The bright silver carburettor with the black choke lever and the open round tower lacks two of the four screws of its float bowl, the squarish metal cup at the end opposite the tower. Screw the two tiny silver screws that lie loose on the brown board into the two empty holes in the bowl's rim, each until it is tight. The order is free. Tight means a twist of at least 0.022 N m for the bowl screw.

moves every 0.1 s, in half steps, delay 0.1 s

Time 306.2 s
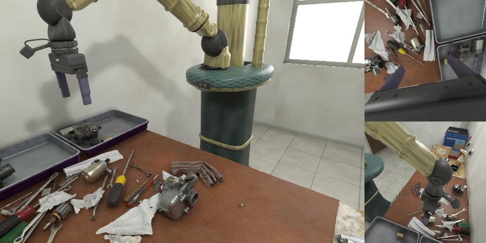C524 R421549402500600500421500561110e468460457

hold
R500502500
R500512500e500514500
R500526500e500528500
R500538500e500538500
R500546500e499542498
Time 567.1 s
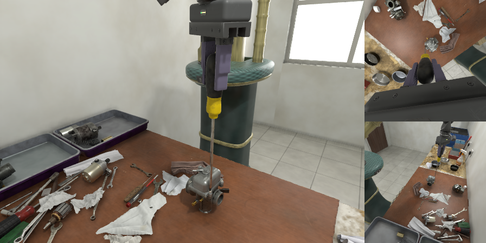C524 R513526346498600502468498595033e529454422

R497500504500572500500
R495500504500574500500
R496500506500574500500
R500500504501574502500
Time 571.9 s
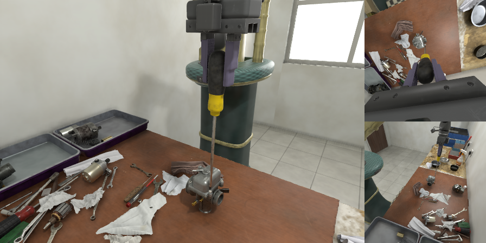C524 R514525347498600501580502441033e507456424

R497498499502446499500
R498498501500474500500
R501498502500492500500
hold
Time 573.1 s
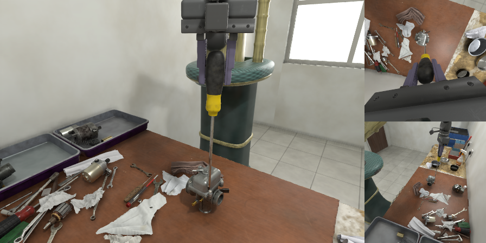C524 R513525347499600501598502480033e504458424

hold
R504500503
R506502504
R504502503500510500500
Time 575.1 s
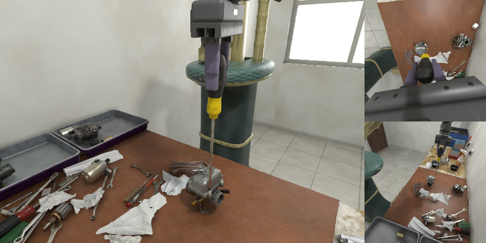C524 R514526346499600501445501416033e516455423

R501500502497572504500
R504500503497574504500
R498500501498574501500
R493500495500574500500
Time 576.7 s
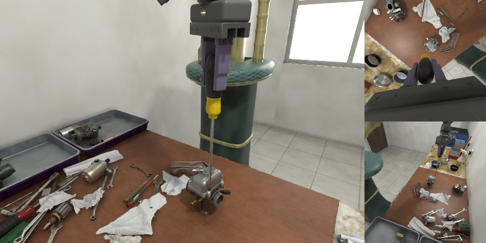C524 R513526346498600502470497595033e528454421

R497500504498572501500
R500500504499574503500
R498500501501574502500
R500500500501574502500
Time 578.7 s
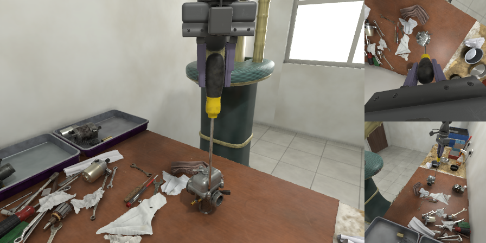C524 R513526348499600502600501500033e540456420

R498490496502420499500
R504494498502398499500
R497498499501388497500
R499500498501386497500
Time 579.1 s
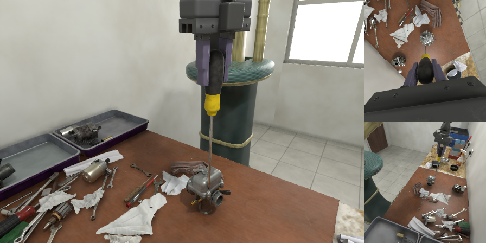C524 R512525347498600503585500553033e535456420

R499498498501384497500
R503496496502384499500
R502498495502386499500
R497500493503388496500
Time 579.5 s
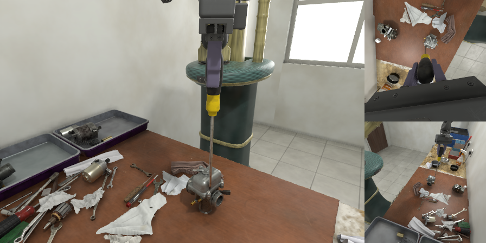C524 R512525346498600502503498600033e530455421

R497498495503386496500
R504500498502386499500
R505498497502386499500
R506498499502386499500
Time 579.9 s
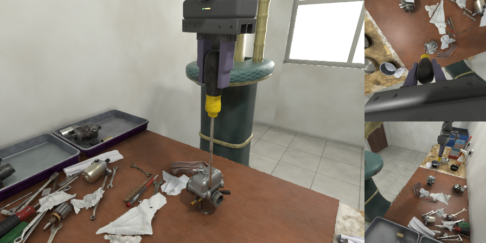C524 R513525345498600502426497567033e526455421

R501500502501386497500
R501498502501386497500
R507498501502386499500
R505500497504384498500
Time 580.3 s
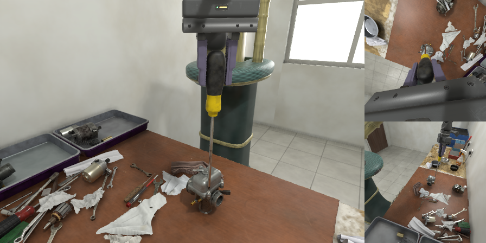C524 R513525345498600501401498486033e521455422

R504500500504386498500
R504498505502386499500
R501496506501386497500
R501498506501386497500
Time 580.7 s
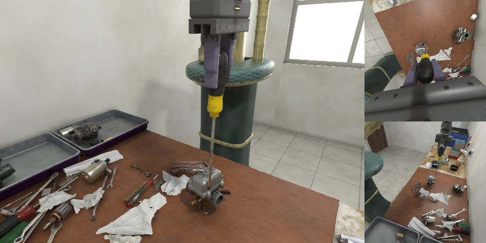C524 R514525345498600502438500422033e517455422

R503500505502386499500
R502498504502386499500
R501498506502386499500
R495498507501386497500
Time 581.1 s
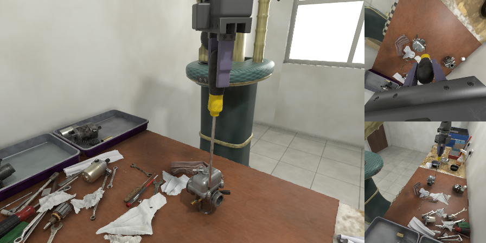C524 R515525346498600501531502405033e512456423

R493498503503386496500
R501498506502390499500
R500498500502410499500
R497498499502436499500
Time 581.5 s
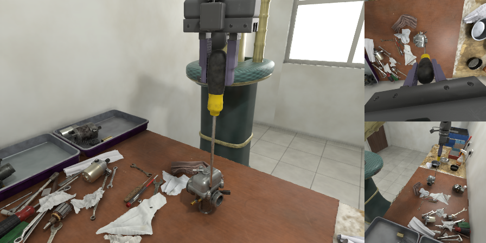C524 R515525347498600502591502459033e507457424

R495500498502466499500
hold
R500498500500498500500
hold
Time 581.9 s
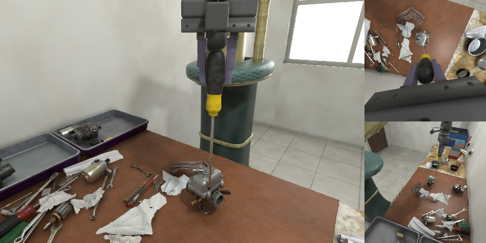C524 R513525347499600502598502480033e505459423

hold
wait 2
R505498502
R508498503
R508498503
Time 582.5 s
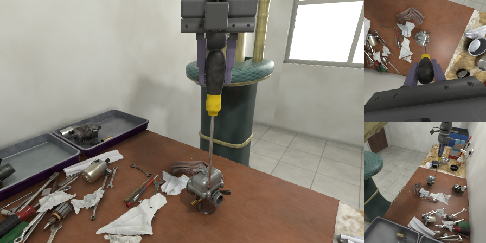C524 R513525347499600502598502480033e505459423

hold
hold
hold
R496500502
R492504502
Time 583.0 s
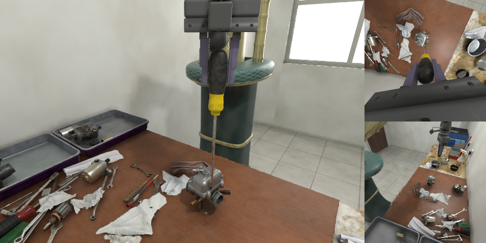C524 R514525347499600502598502480033e506458423

R493506503498508501500
R499506503498524501500
R499504498500542500500
R500502496500560500500
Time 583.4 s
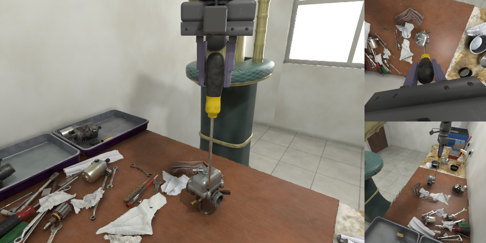C524 R513526347498600502596502472033e505458424

R503502501498570501500
R504502505496572502500
R505500502499574503500
R504500498501574502500
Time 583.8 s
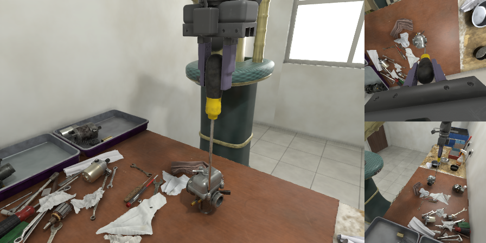C524 R513527347499600500571501430033e508456424

R501502493501572502500
R502500495501574502500
R503500496499574503500
R497500499498574501500
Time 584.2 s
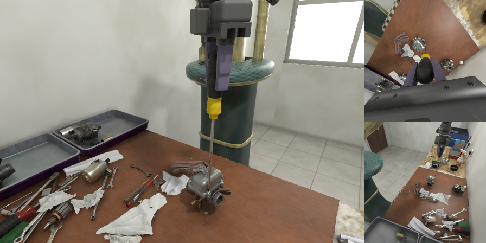C524 R514527346499600502522502403033e512456423

R497500499498574501500
R497500499498574501500
R501500497499574503500
R499500498499574503500
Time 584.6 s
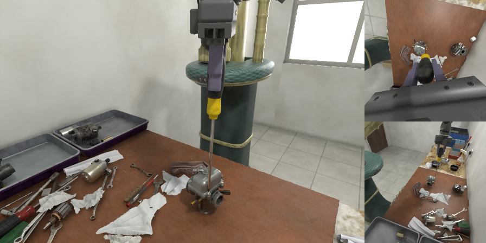C524 R514527346499600501467501406033e515455423

R499500498499574503500
R496500502498574501500
R495500503498572501500
R496500497501574502500
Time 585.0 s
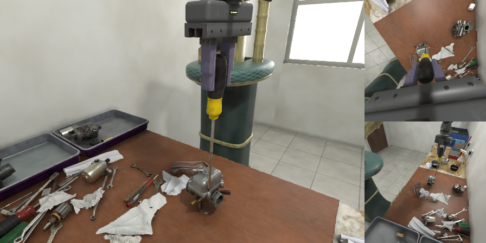C524 R514527345498600501421499438033e518455422

R496500497501574502500
R496502497501574502500
R499500503499574503500
R501500502499574503500
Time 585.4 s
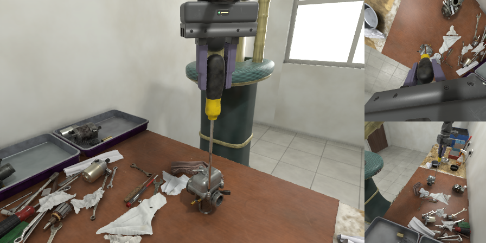C524 R513527345498600502400498490033e521456421

R498500501500574500500
R494500501500574500500
R496500506498574501500
R498500505499574503500
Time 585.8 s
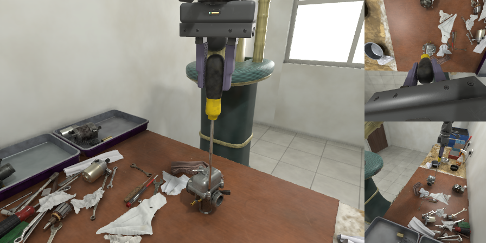C524 R512527345498600502411497545033e524456421

R496500502501572502500
R498500501501574502500
R501500506499574503500
R501500506499572503500
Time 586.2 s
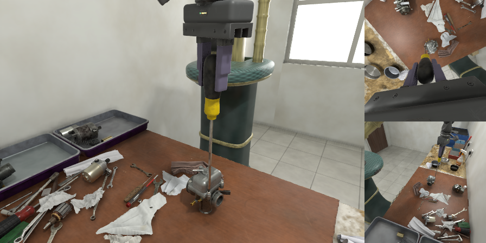C524 R512527345499600502449497586033e527455420

R501500502501572502500
R501500502501574502500
R501500502501574502500
R500500509498572501500
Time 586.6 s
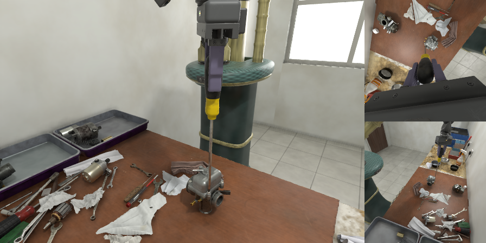C524 R512527346498600502503498600033e530455421

R500500509498574501500
R498500505500574500500
R504500503501574502500
R504500503501574502500
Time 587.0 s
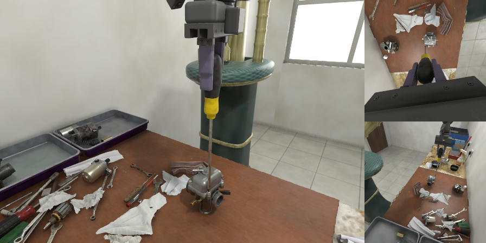C524 R512527347499600501550500587033e533455421

R505500502501574502500
R505500502501572502500
R502500504500572500500
R503500501500568500500
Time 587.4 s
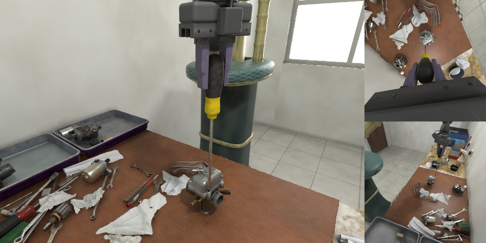C524 R513527347498600501591501541033e537455420

R503500501500560500500
R502500504500538500500
R502500504500516500500
R499500503
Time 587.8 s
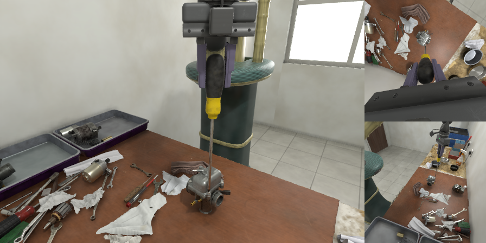C524 R513527347498600501600502499033e540456420

hold
R500500500
R497496499502484499500
R497490499502462499500
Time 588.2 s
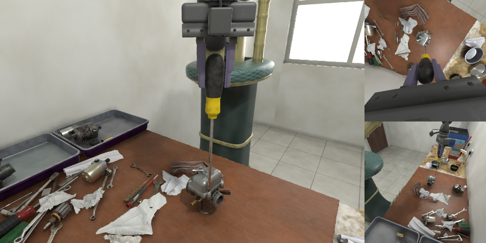C524 R513527347499600501600501498033e540456420

R500490500502434499500
R501492497502408499500
R497496495502396499500
R490500498501394497500
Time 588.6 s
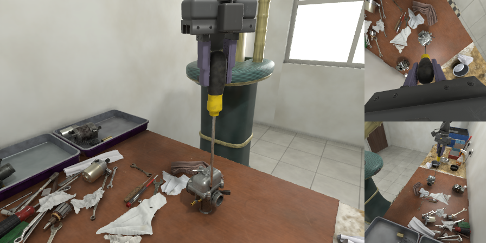C524 R513525347499600502590500544033e537456420

R493498499501396497500
R496496497501394497500
R503498496502394499500
R503500496502392499500
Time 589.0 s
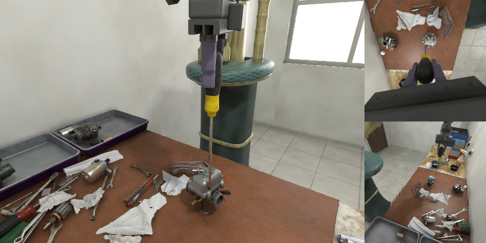C524 R512525346499600502530498595033e531455420

R499498498501394497500
R499498498501394497500
R505500497502392499500
R506498499502394499500
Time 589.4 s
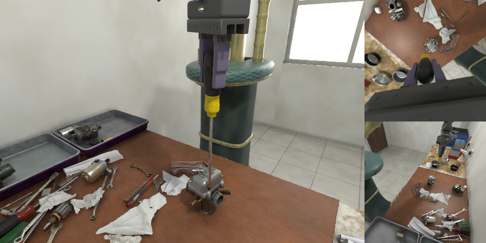C524 R512525345498600502451497587033e526455421

R506498499502392499500
R505500497502392499500
R505500496504392498500
R507498497504392498500
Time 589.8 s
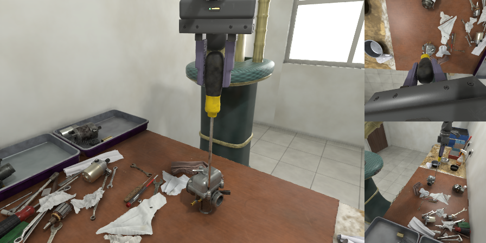C524 R513525345498600502403497525033e523455421

R503498501501394497500
R502498504501394497500
R506498504502394499500
R504498503502394499500
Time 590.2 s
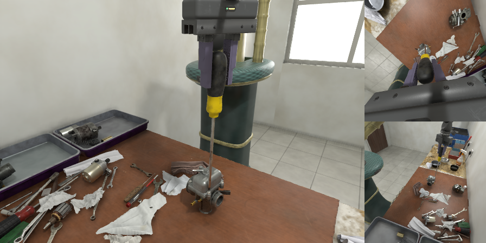C524 R514525345498600502416499446033e518456422

R504498505502392499500
R497498508501394497500
R496498506501394497500
R502498504502394499500
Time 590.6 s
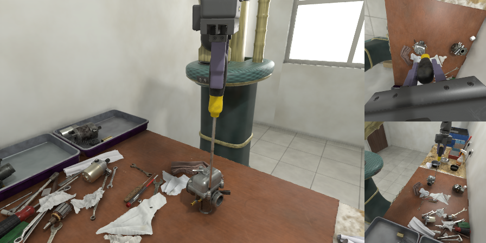C524 R514525346498600501482501402033e514455423

R502500504502394499500
R501500506502394499500
R499498507502392499500
R496498500504394498500
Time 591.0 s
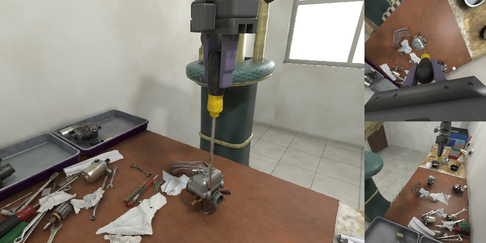C524 R514525346498600501559502419033e509456423

R500498500504408498500
R494498501501434497500
R494500505499460498500
R495500504
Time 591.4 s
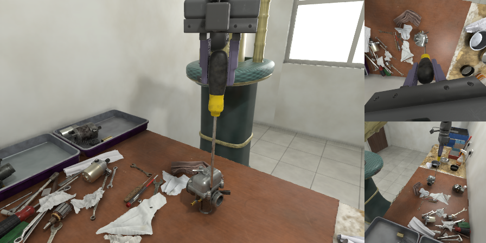C524 R514525347499600502596502474033e506458423

hold
R500498500
hold
hold
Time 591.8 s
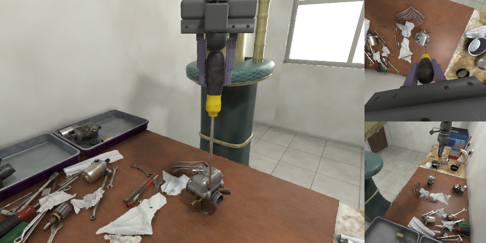C524 R513525347499600502598501480033e505458424

hold
R504502503
R504504503500504500500
R501504502500518500500
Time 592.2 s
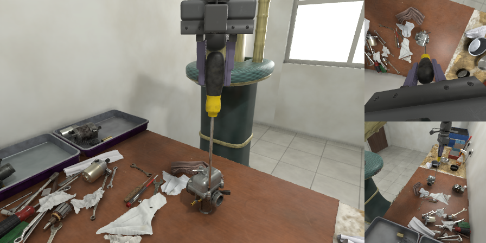C524 R513526347499600502598501480033e505458424

R501504497500536500500
R503502501498554501500
R506500499499568503500
R506500499499574503500
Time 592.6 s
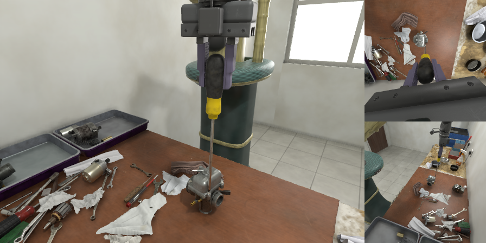C524 R514527347499600501586502449033e506457424

R501500502498574501500
R500500500498574501500
R504500494501572502500
R504500494501572502500
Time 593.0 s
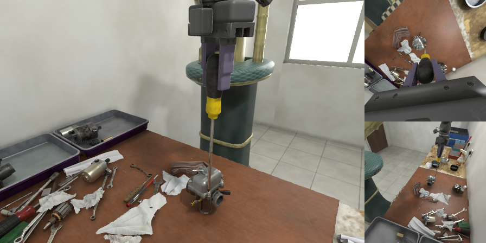C524 R514527347499600501546501411033e509456424

R500500500498574501500
R499500498498574501500
R499500498498574501500
R503500496499574503500
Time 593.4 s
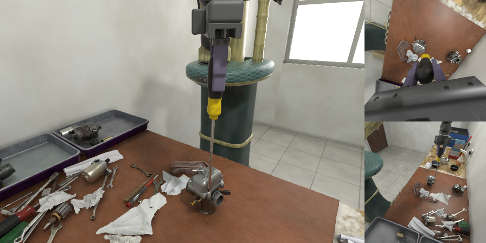C524 R514527346499600501498501400033e513455423

R501500497499574503500
R496500500498574501500
R496500500498574501500
R492500497500572500500
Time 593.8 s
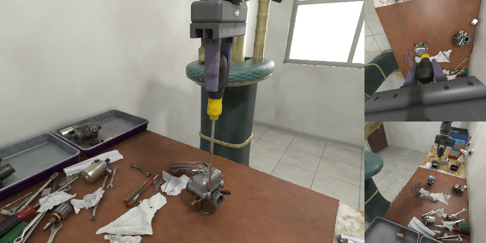C524 R514527345498600501439500421033e517455422

R496500495501572502500
R501500502499574503500
R501500502499574503500
R496500500500574500500
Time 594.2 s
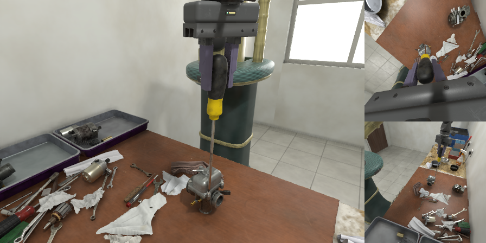C524 R514527345497600501406498465033e520455422

R494500501500574500500
R492500502500574500500
R496500500501572502500
R496500502501572502500
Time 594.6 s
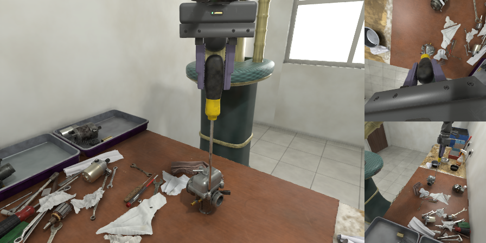C524 R512527345499600501402499521033e522455421

R499500507499574503500
R499500507499574503500
R504500500502574504500
R502500504501574502500
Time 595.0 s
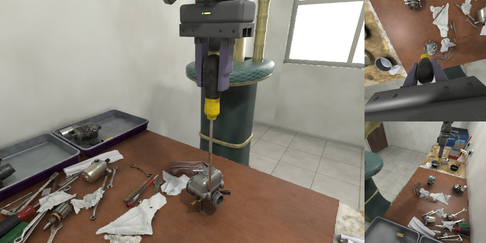C524 R512527345499600501429498570033e525455421

R501500502501572502500
R497500504500572500500
R497500508498574501500
R501500506499574503500
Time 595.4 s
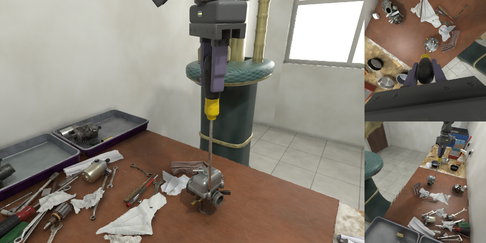C524 R512527346499600502470498595033e528455421

R505500502502574504500
R500500500503572501500
R500500504500572500500
R498500505500574500500
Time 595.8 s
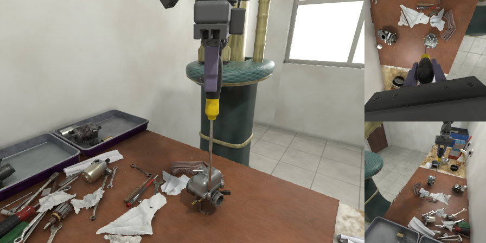C524 R512527346498600502526498597033e531455420

R504500503501574502500
R504500503501574502500
R505500506499574503500
R507500505499574503500
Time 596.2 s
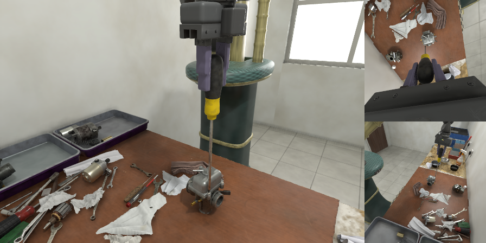C524 R512527347499600502578500562033e535456420

R504500503500574500500
R499500498502570499500
R498500501502562499500
R497500504500546500500
